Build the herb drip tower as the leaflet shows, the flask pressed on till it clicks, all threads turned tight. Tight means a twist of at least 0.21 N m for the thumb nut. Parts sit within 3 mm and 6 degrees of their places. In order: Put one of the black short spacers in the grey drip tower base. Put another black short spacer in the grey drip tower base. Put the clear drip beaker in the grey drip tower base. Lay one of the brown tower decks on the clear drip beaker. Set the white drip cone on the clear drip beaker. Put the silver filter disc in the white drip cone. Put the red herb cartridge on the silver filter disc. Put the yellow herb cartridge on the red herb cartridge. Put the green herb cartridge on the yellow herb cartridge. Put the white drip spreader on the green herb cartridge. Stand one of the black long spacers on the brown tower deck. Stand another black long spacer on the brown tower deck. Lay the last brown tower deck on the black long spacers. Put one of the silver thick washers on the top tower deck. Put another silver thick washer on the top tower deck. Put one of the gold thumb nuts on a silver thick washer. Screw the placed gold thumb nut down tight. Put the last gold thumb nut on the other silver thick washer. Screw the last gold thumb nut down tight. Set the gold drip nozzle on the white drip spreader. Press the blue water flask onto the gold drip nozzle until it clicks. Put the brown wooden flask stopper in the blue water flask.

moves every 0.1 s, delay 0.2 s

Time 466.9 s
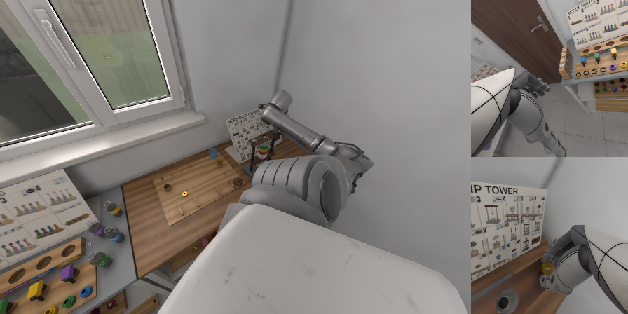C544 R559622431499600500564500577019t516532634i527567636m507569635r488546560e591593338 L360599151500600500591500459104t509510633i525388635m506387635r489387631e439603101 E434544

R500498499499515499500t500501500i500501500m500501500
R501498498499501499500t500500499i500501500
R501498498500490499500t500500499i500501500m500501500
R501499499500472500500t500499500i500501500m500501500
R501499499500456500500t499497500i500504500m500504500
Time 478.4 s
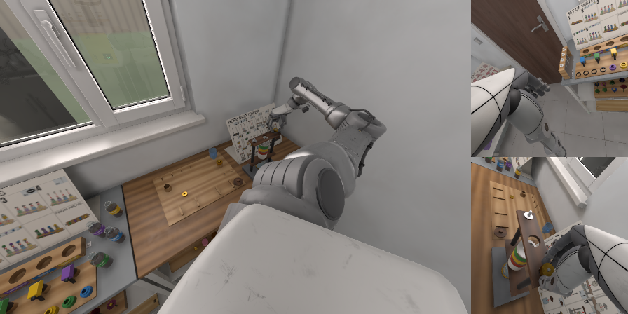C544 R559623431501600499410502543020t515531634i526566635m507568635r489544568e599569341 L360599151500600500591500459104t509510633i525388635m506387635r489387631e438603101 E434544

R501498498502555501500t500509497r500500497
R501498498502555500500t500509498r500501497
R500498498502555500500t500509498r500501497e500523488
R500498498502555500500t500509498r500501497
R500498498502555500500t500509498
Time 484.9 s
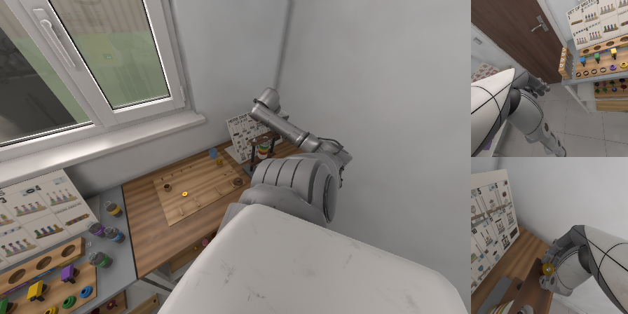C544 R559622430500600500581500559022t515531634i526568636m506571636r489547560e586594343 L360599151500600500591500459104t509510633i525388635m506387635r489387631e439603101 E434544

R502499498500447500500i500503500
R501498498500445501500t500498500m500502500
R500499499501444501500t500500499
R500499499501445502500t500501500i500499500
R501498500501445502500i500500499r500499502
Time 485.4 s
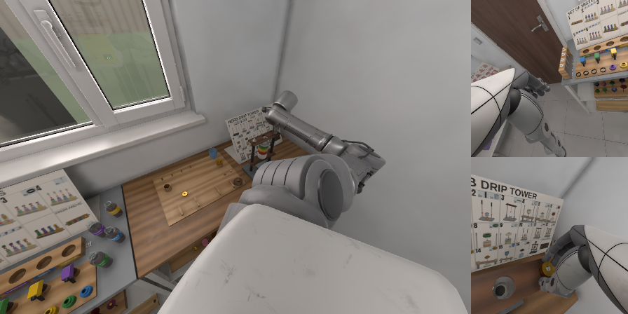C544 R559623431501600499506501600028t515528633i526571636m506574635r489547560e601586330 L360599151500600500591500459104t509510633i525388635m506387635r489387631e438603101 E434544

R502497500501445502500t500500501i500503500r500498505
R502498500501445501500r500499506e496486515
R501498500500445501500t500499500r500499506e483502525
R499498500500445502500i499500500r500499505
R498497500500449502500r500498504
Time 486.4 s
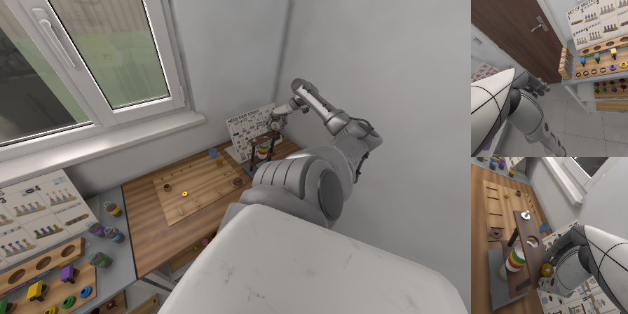C544 R559622430500600500402500519030t515528634i525574636m506574635r489543571e595574343 L360598151500600500591500459104t509510633i525388635m506387635r489387631e438603101 E434544

Ri500494500m500495500
Rt501506500i500494500m500495500
Rt500501500i500494500m500495500
Rt501509498i500496499m500497499
Rt502520494i499492497m500492496r500501498
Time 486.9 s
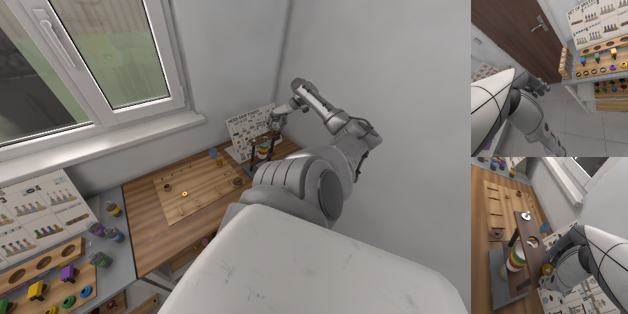C544 R559622430500600500402500519021t515530635i526566636m506568636r489543571e595574344 L360599151500600500591500459104t509510633i525388635m506387635r489387631e438603101 E434544

Rt504531489i498488495m500488494r500500497
R500499499500503500500t504532487i497486494m500487493r500500497
R500499499500515500500t504532488i497485495m499485494r500500497
R500499499500528500500t503531488r500500497
R500499499501535500500t503531488r500500497
R500499499501536500500t503531488i497485494r500501497
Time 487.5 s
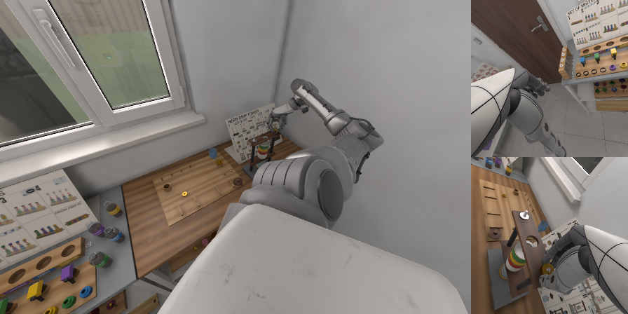C544 R559622430500600499407500537017t516533634i526565636m506567635r489544566e599575339 L360598151500600500591500459104t509510633i525388635m506387635r489387631e438603101 E434544

R500499499501536500500t503531488r500501497e511513477
R500499499501536500500t503531488r500501497e504522481
R500499499501536500500t503531488r500501498
R500499499501533500500t503531487
R501499500501521500500t504532487r500502499
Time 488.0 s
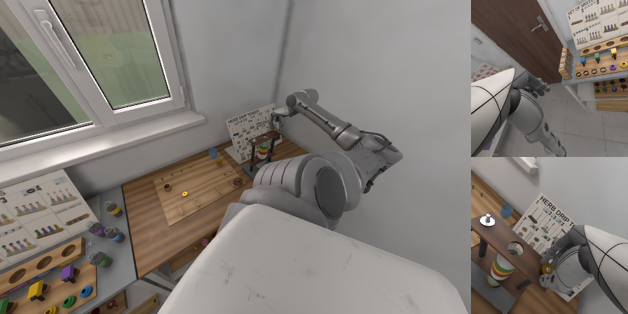C544 R559622430500600500447500585017t516532635i528564635m506568636r489545561e603582329 L360599151500600500591500459104t509510633i525388635m506387635r489387631e438603101 E434544

R502499501500509500500t503530488i496488495m500483492
Rt503529489
R503499501500501500500t503529489
Rt503529488
Rt503530488
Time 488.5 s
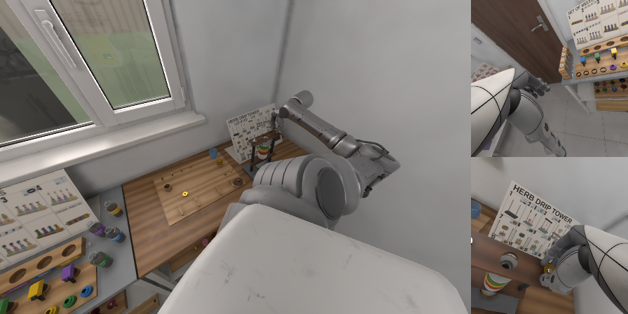C544 R558622430500600500463500593016t516534634i526563635m506569636r489547560e603584328 L360599151500600500591500459104t509510633i525388635m506387635r489387631e439603101 E434544

Rt502521493i498492497m500488495
R504499501500502500500t500506498i499498499m500496498
R504499501500503500500t500499500i500501500m499500500
R504500500500499500500m500501500
R503500500500490500500
R503500500499472499500t500500499i500500499m500501500
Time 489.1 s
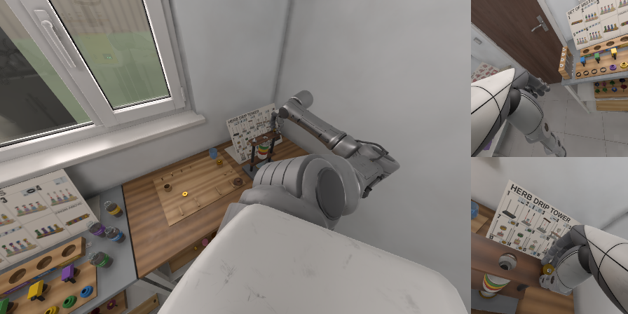C544 R558622431500600500465499594020t515531634i526565635m506570636r489547560e603585327 L360599151500600500591500459104t509510633i525388635m506387635r489387631e439603101 E434544

R503500500499456499500t500498500i500502500m500503500e498480516
R503500500500448500500t499495500i499507500m500505500r500498503
R501499500500450501500t499496500i499507499m500503499r500499505
R499497500500468501500t500498500i499506499r500499506
R499497499500487501500t500501500i500502500m501499500r500499506
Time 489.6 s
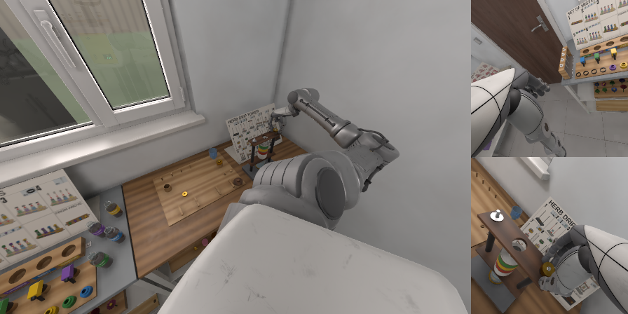C544 R559623431501600500413501550030t515527634i526573635m506574636r489545563e600577336 L359599151500600500591500459104t509510633i525388635m506387635r489387631e438603101 E434544

R500498498i500499501r500499505
Rt500503500i500501501m500498500r500498504
Rt501505500i500497500m500495500
Rt501505500i500495500m500494500
Rt500501500i500495500m500495500
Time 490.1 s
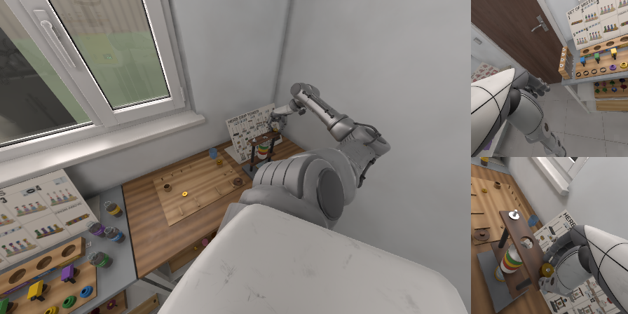C544 R559622431500600500408500540027t515530634i526575635m507572636r489543571e599576339 L360599151500600500591500459104t509510633i525388635m506387635r489387631e438603101 E434544

Rt500499500i500495500m500499500
Ri500495500
Ri500495500
Ri500495500
Rt501507498i499497499m500496498
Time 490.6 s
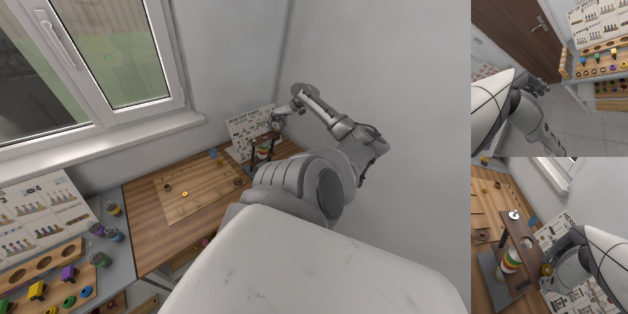C544 R559622431500600500408500540023t515529635i526567636m507569636r489543571e599576338 L360599151500600500591500459104t509510633i525388635m506387635r489387631e438603101 E434544

Rt501515496i498494498m500492497r500501497
Rt502522494i498491497m499490496r500500497
Rt502522493i498490496m499490496r500500497
R501499499500503500500t502521494i498489496m499489496r500500497
R501500500500516500500t502520494r500500497
R501500500500529500500t501520494r500500497
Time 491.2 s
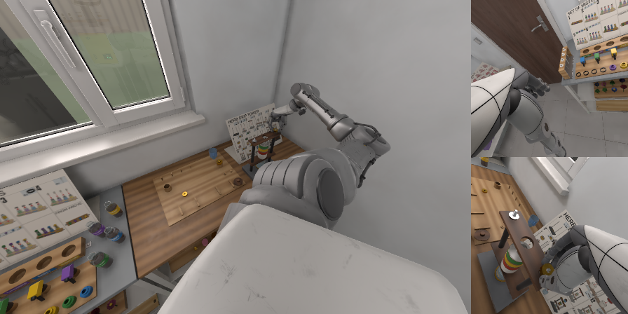C544 R559622430500600500409500541018t515532634i525565635m506568635r489543567e599577338 L360599151500600500591500459104t509510633i525388635m506387635r489387631e438603101 E434544

R501500499500537500500t502522493r500501497
R502499499500538500500t502525491i498489496m500487494r500501497
R502499500501538500500t502528490i498489496m500484493r500501497
R502499500501535500500t502529489i497488495m499483492r500501498
R502499501501523500500t502528490i497489496m498481492
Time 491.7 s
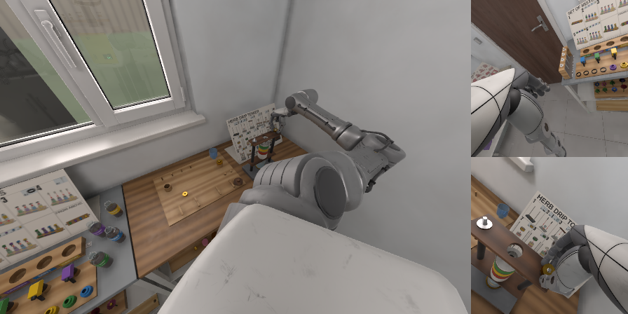C544 R559622430500600499452501588015t516534634i526561634m508570636r489545562e605578329 L360599151500600500591500459104t509510633i525388635m506387635r489387631e439603101 E434544

Rt502527490m498479491r500502499
Rt502527490i498493497
Rt502527489
Rt501519493i499495498m500485494
Rt500506499i500498500m500496499
Rt500499500i500501500m499500500
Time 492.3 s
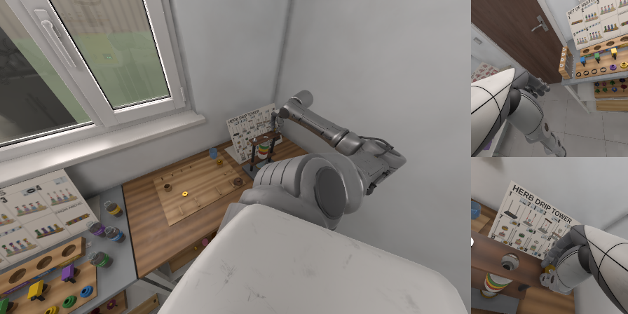C544 R558622430500600500464500593014t516534634i525560634m506570636r489547560e605581328 L360599151500600500591500459104t509510633i525388635m506387635r489387631e439603101 E434544

Rm499500500
Rt500500499m500500499
Rt500499500i499501500m500501500
Rt500497500i499503500m500503500
Rt499493500i500512500m501507499r500498504
Ri500516500m501505499r500497507
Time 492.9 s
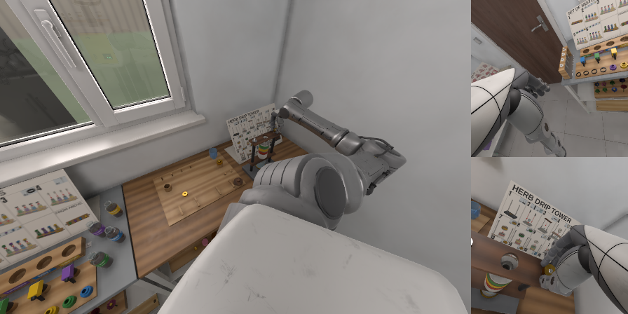C544 R558622430500600500464500593020t515531634i526562634m506572636r489547560e605581328 L360599151500600500591500459104t509510633i525388635m506387635r489387631e439603101 E434544

Rt499497500i499514500m501501499r500497507
Ri500504501r500499506
Ri500499501
Rr500500502
Ri500498500r500500501
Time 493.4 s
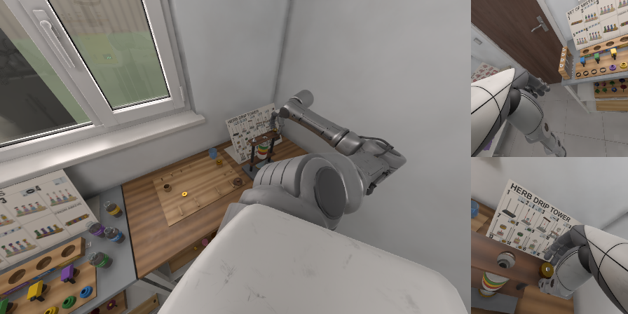C544 R559622431500600500465500593035t515526634i526577635m507576635r489543570e604581328 L360599151500600500591500459104t509510633i525388635m506387635r489387631e438603101 E434544

R501499499i500499500
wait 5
R500500500
hold
hold
R501497499
R501488499
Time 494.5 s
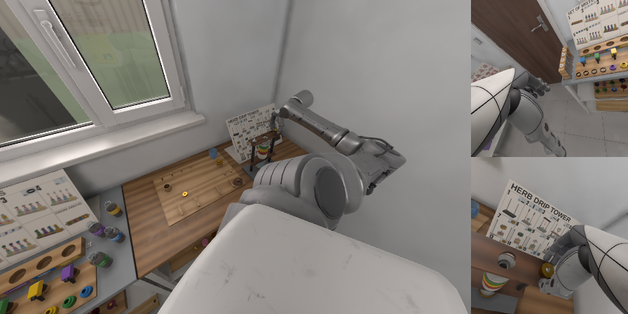C544 R559622431500600500464500593034t515526634i525576635m507576635r489543571e604581328 L360599151500600500591500459104t509510633i525388635m506387635r489387631e438603101 E434544

R498477498t500497500i500503500m500502500e500495503
R488468494500499500500m500503500e496503505
R476464487e495504506
R465465482500498500500
R458469478500497500500
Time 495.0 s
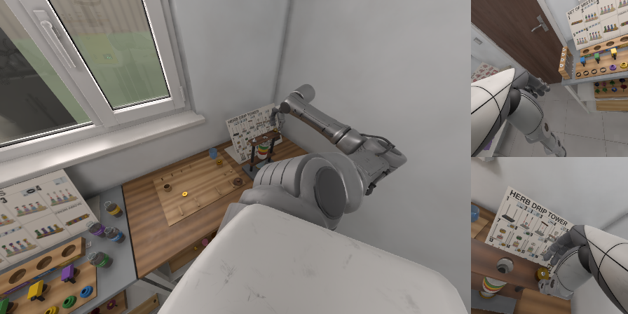C544 R554611429500600500464500593039t514523634i525578635m507579635r489543571e603581329 L360599151500600500591500459104t509510633i525388635m506387635r489387631e438603101 E434544

R453479476500496500500
R451490475499495500500
R450504475499494500500
R451514475499493500500
R454523476500492501500
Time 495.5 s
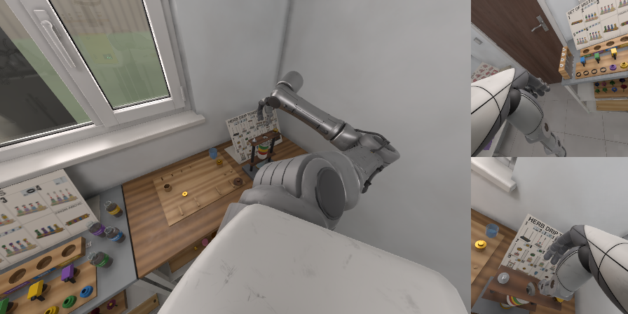C544 R533602418500600500458500591040t514523634i525578635m507579635r489543571e601579334 L360599151500600500591500459104t509510633i525388635m506387635r489387631e438603101 E434544

R456528477500491501500
R458531478500491501500
R459532479499492501500
R460534479499492501500
R459534479500492501500
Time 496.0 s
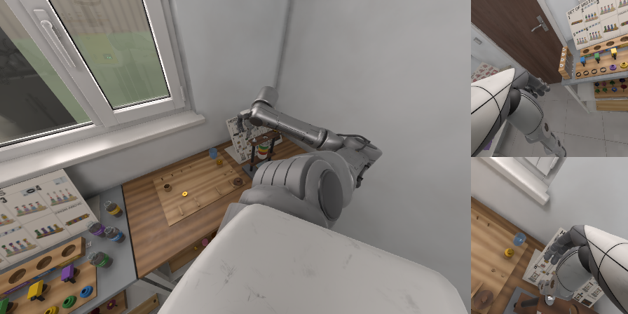C544 R510616407501600501446500584040t514523634i525578635m507579635r489543571e595586338 L360599151500600500591500459104t509510633i525388635m506387635r489387631e438603101 E434544

R459533479500492501500
R460533479500492501500
R460533478500492501500
R460533478500492500500
R459533479500492500500
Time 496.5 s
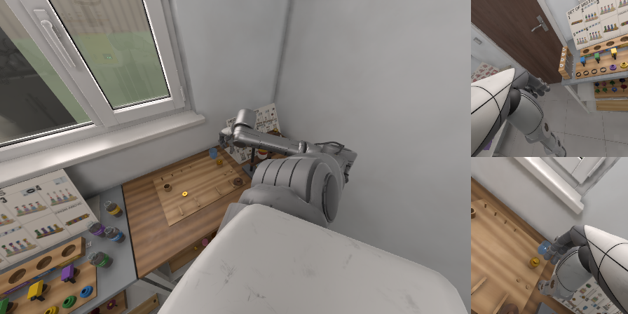C544 R487635395500600500434500575040t514523634i525578635m507579635r489543571e584597342 L360599151500600500591500459104t509510633i525388635m506387635r489387631e439603101 E434544

R459533479500493501500
R459533479500494501500
R459532478500494501500
R458530478500495501500
R458529478500496501500
